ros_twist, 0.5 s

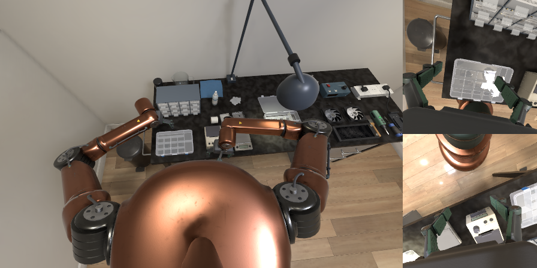R 352 -137 842, 4 4 -100, 14 99 5, 111. L 560 206 868, 12 -5 -99, -7 -100 4, 138. Camera 66 -6 1748, 43 -4 -90, -9 -100 0

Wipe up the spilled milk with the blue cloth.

right_twist: {linear: {x: 0.111, y: -0.028, z: 0.040}, angular: {x: 0.22, y: -0.14, z: -0.65}}
right_gripper: {position: 0.049}
left_twist: {linear: {x: 0.078, y: -0.106, z: 0.025}, angular: {x: -0.16, y: -0.47, z: -0.26}}
left_gripper: {position: 0.138}
